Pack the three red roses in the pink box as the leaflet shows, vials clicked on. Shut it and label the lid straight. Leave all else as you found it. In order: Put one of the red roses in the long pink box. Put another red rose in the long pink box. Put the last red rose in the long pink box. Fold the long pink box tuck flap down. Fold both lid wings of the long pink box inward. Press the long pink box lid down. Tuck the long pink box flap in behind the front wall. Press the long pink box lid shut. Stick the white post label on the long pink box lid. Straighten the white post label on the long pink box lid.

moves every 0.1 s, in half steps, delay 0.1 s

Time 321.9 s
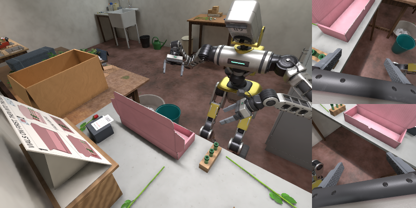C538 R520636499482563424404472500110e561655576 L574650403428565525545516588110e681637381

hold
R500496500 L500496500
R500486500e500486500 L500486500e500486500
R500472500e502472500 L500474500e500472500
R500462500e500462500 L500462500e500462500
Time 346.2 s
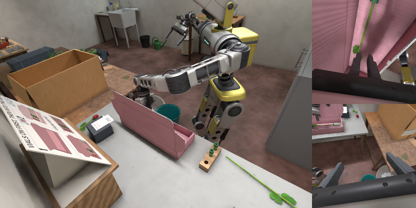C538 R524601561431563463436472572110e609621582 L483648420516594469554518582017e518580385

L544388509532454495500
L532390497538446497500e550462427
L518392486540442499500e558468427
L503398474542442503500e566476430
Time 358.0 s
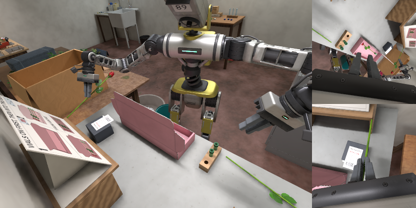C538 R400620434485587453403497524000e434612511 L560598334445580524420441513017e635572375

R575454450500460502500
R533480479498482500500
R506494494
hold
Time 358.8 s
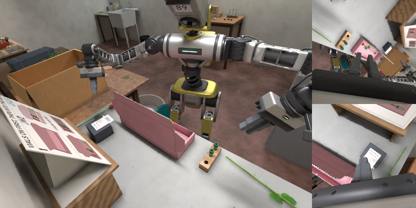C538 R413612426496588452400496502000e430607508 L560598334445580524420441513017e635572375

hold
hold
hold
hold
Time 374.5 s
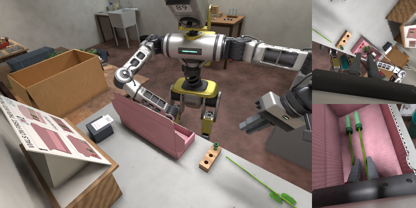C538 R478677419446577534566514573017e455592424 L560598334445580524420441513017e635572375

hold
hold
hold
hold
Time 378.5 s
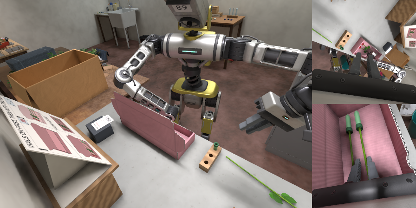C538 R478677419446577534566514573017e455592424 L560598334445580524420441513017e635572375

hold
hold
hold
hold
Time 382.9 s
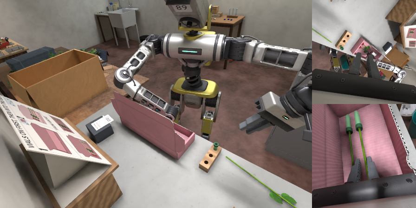C538 R478677419446577534566514573017e455592424 L560598334445580524420441513017e635572375

hold
hold
hold
hold
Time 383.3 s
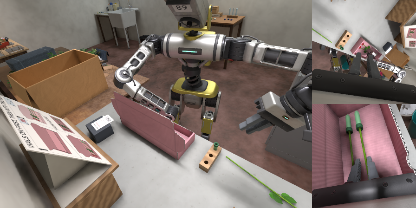C538 R478677419446577534566514573017e455592424 L560598334445580524420441513017e635572375

hold
hold
hold
hold
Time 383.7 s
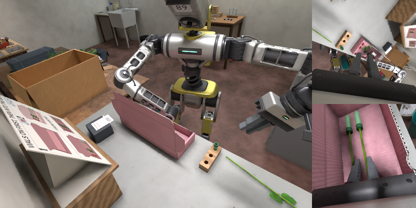C538 R478677419446577534566514573017e455592424 L560598334445580524420441513017e635572375

hold
hold
hold
hold
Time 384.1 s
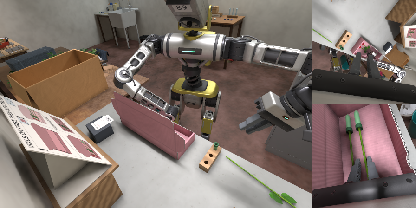C538 R478677419446577534566514573017e455592424 L560598334445580524420441513017e635572375

hold
hold
hold
hold
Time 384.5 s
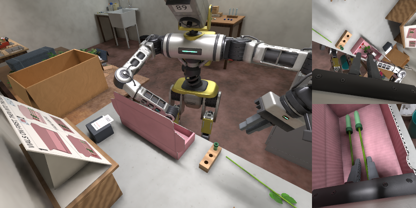C538 R478677419446577534566514573017e455592424 L560598334445580524420441513017e635572375

hold
hold
hold
hold
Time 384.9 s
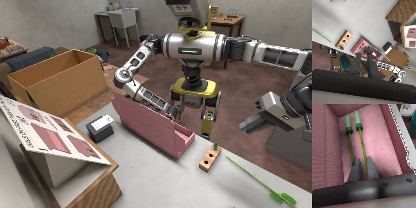C538 R478677419446577534566514573017e455592424 L560598334445580524420441513017e635572375

hold
hold
hold
hold
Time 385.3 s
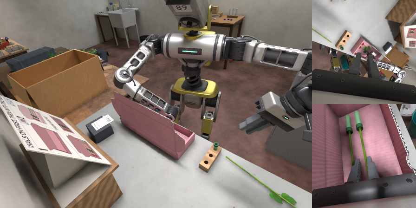C538 R478677419446577534566514573017e455592424 L560598334445580524420441513017e635572375

hold
hold
hold
hold
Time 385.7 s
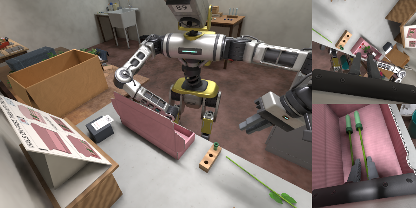C538 R478677419446577534566514573017e455592424 L560598334445580524420441513017e635572375

hold
hold
hold
hold
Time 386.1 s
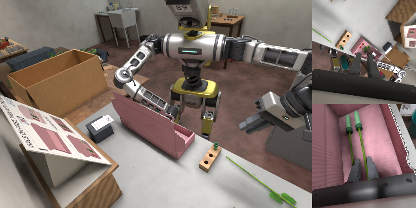C538 R478677419446577534566514573017e455592424 L560598334445580524420441513017e635572375

hold
hold
hold
hold
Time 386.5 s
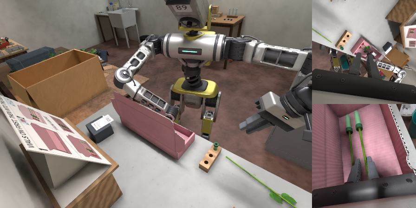C538 R478677419446577534566514573017e455592424 L560598334445580524420441513017e635572375

hold
hold
hold
hold
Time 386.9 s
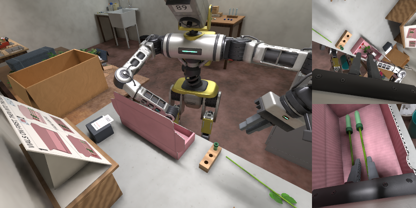C538 R478677419446577534566514573017e455592424 L560598334445580524420441513017e635572375

hold
hold
hold
hold
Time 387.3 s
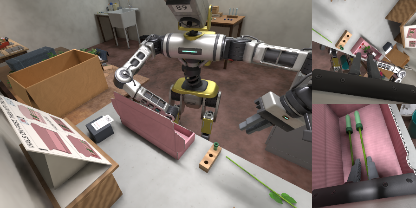C538 R478677419446577534566514573017e455592424 L560598334445580524420441513017e635572375

hold
hold
hold
hold
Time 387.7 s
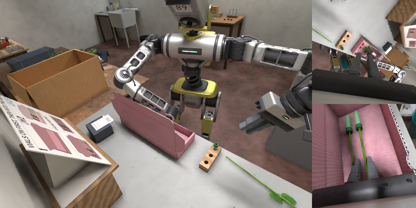C538 R478677419446577534566514573017e455592424 L560598334445580524420441513017e635572375

hold
hold
hold
hold
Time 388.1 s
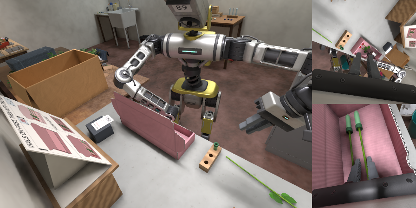C538 R478677419446577534566514573017e455592424 L560598334445580524420441513017e635572375

hold
hold
hold
hold
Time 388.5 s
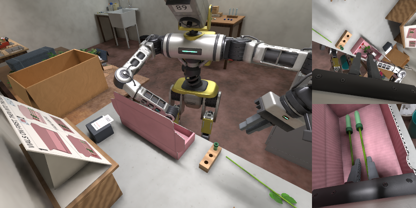C538 R478677419446577534566514573017e455592424 L560598334445580524420441513017e635572375

hold
hold
hold
hold
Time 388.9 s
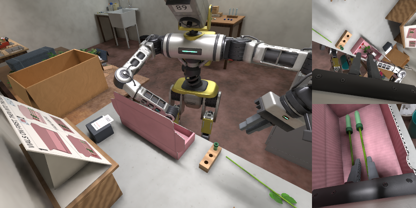C538 R478677419446577534566514573017e455592424 L560598334445580524420441513017e635572375

hold
hold
hold
hold
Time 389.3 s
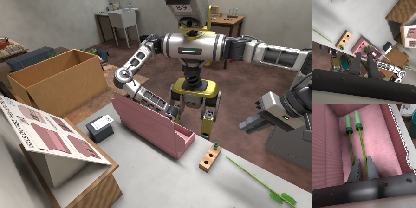C538 R478677419446577534566514573017e455592424 L560598334445580524420441513017e635572375

hold
hold
hold
hold
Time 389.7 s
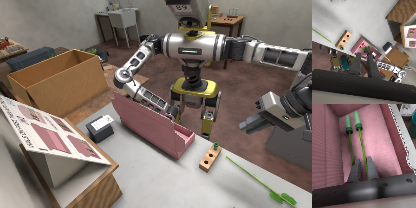C538 R478677419446577534566514573017e455592424 L560598334445580524420441513017e635572375

hold
hold
hold
hold
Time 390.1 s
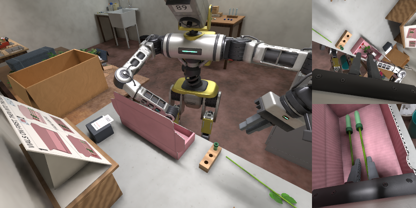C538 R478677419446577534566514573017e455592424 L560598334445580524420441513017e635572375

hold
hold
hold
hold
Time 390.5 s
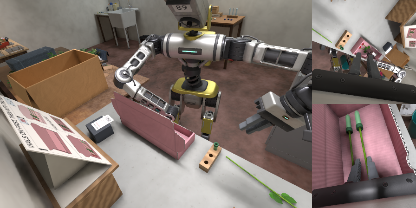C538 R478677419446577534566514573017e455592424 L560598334445580524420441513017e635572375

hold
hold
hold
hold
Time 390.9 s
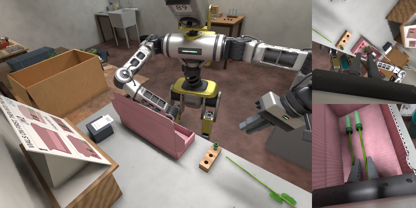C538 R478677419446577534566514573017e455592424 L560598334445580524420441513017e635572375

hold
hold
hold
hold
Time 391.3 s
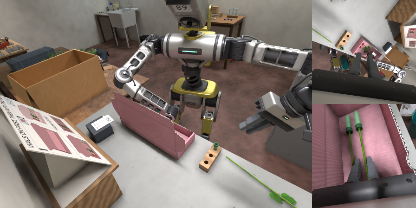C538 R478677419446577534566514573017e455592424 L560598334445580524420441513017e635572375

hold
hold
hold
hold
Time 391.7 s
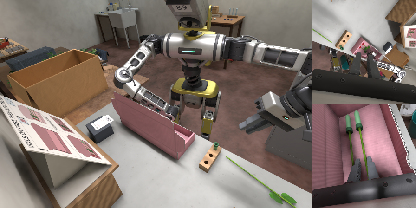C538 R478677419446577534566514573017e455592424 L560598334445580524420441513017e635572375

hold
hold
hold
hold
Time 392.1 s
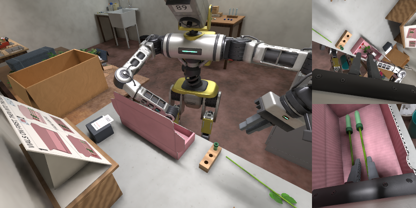C538 R478677419446577534566514573017e455592424 L560598334445580524420441513017e635572375

hold
hold
hold
hold
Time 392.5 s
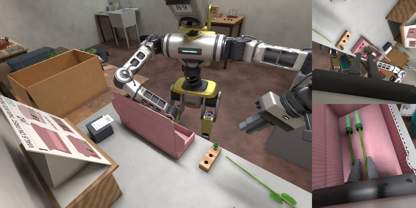C538 R478677419446577534566514573017e455592424 L560598334445580524420441513017e635572375

hold
hold
hold
hold
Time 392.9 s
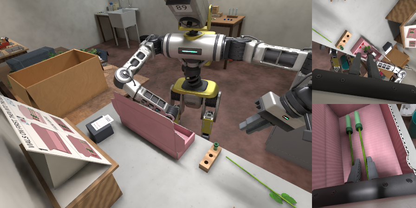C538 R478677419446577534566514573017e455592424 L560598334445580524420441513017e635572375

hold
hold
hold
hold
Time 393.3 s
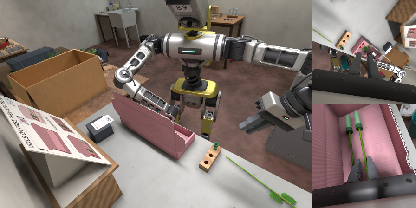C538 R478677419446577534566514573017e455592424 L560598334445580524420441513017e635572375

hold
hold
hold
hold
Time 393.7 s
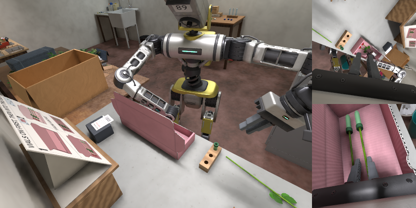C538 R478677419446577534566514573017e455592424 L560598334445580524420441513017e635572375

hold
hold
hold
hold
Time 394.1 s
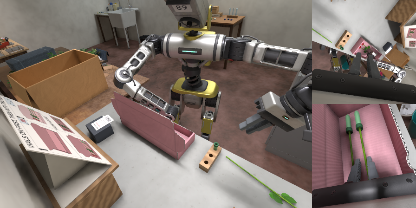C538 R478677419446577534566514573017e455592424 L560598334445580524420441513017e635572375

hold
hold
hold
hold
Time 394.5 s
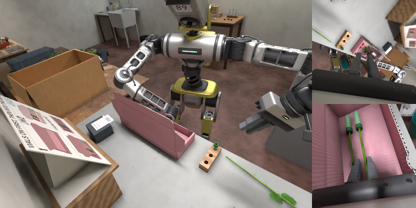C538 R478677419446577534566514573017e455592424 L560598334445580524420441513017e635572375

hold
hold
hold
hold
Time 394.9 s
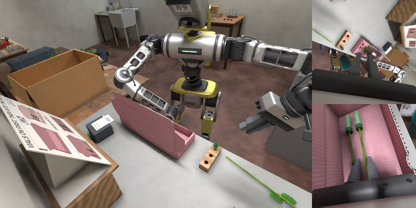C538 R478677419446577534566514573017e455592424 L560598334445580524420441513017e635572375

hold
hold
hold
hold
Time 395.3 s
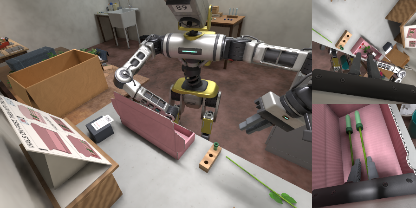C538 R478677419446577534566514573017e455592424 L560598334445580524420441513017e635572375

hold
hold
hold
hold
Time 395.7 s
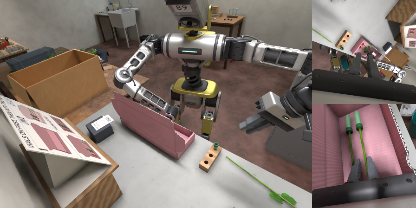C538 R478677419446577534566514573017e455592424 L560598334445580524420441513017e635572375

hold
hold
hold
hold
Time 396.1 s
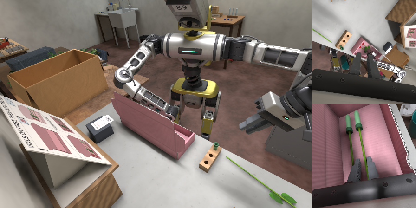C538 R478677419446577534566514573017e455592424 L560598334445580524420441513017e635572375

hold
hold
hold
hold
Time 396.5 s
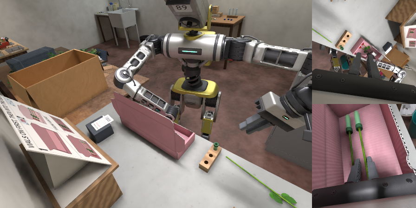C538 R478677419446577534566514573017e455592424 L560598334445580524420441513017e635572375

hold
hold
hold
hold
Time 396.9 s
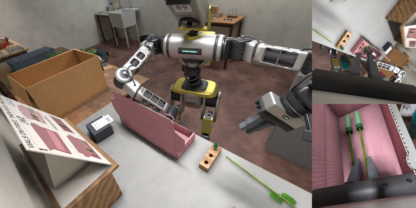C538 R478677419446577534566514573017e455592424 L560598334445580524420441513017e635572375

hold
hold
hold
hold
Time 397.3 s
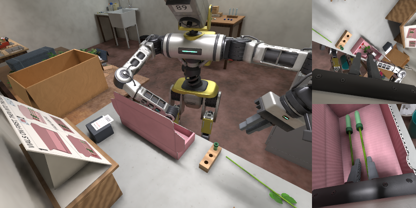C538 R478677419446577534566514573017e455592424 L560598334445580524420441513017e635572375

hold
hold
hold
hold
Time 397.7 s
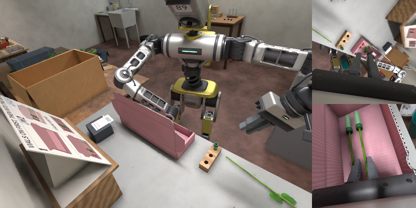C538 R478677419446577534566514573017e455592424 L560598334445580524420441513017e635572375

hold
hold
hold
hold
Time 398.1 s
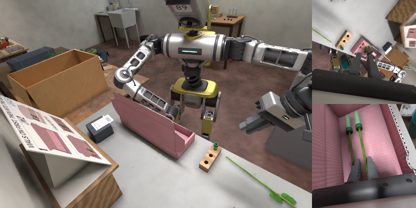C538 R478677419446577534566514573017e455592424 L560598334445580524420441513017e635572375

hold
hold
hold
hold
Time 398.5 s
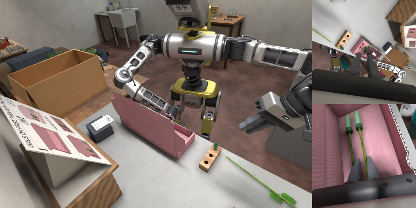C538 R478677419446577534566514573017e455592424 L560598334445580524420441513017e635572375

hold
hold
hold
hold
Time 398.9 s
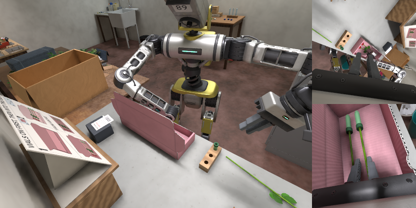C538 R478677419446577534566514573017e455592424 L560598334445580524420441513017e635572375

hold
hold
hold
hold
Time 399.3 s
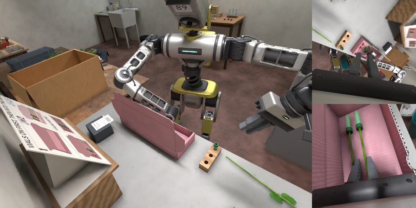C538 R478677419446577534566514573017e455592424 L560598334445580524420441513017e635572375

hold
hold
hold
hold
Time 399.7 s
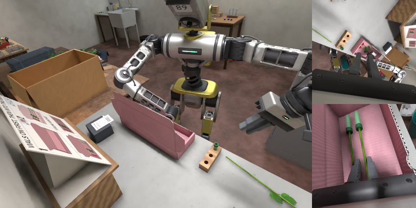C538 R478677419446577534566514573017e455592424 L560598334445580524420441513017e635572375

hold
hold
hold
hold
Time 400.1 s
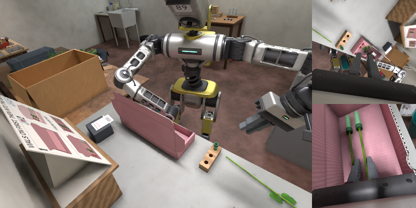C538 R478677419446577534566514573017e455592424 L560598334445580524420441513017e635572375

hold
hold
hold
hold
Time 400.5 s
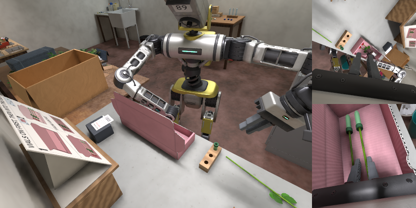C538 R478677419446577534566514573017e455592424 L560598334445580524420441513017e635572375

hold
hold
hold
hold
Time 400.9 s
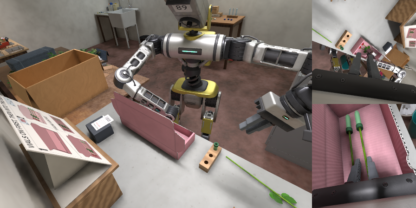C538 R478677419446577534566514573017e455592424 L560598334445580524420441513017e635572375

hold
hold
hold
R500494500 L504508502498506502500
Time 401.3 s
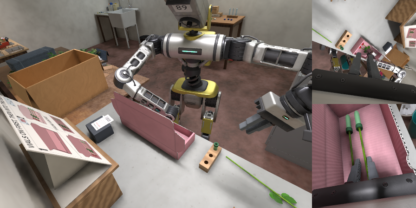C538 R478677419446577534566514573017e455592424 L560598334445580524420441513017e635572375

R502484502 L510518502494516504500
R504468504 L518536504488528506500
R504452506 L526552505482538510500
R508434506496502500500 L534568507474548513500
